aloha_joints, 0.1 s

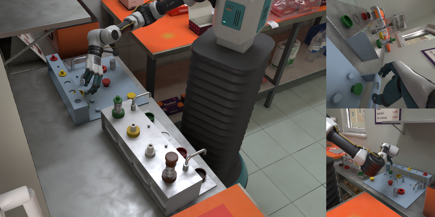R joints 2 53 100 78 -46 -70, 510 -417 934, 55 -14 -82, 48 86 17, 55, tips 15 12 124, 23 82 125, 6 82 125, -10 40 66, -22 39 60. Torso joints 395. Base. Camera 1298 416 1834, -65 -37 -67, -55 83 7
[0.038, 0.930, 1.750, 1.364, -0.797, -1.221, 0.57, 0.015, 0.012, 0.124, 0.023, 0.082, 0.125, 0.006, 0.082, 0.125, -0.010, 0.040, 0.066, -0.022, 0.039, 0.060, 0.395, 0.000, 0.000, 0.000]

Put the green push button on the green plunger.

[-0.041, 0.910, 1.716, 1.435, -0.683, -1.513, 0.57, 0.015, 0.012, 0.124, 0.023, 0.082, 0.125, 0.006, 0.082, 0.125, -0.010, 0.040, 0.066, -0.021, 0.039, 0.060, 0.395, 0.000, 0.000, 0.000]
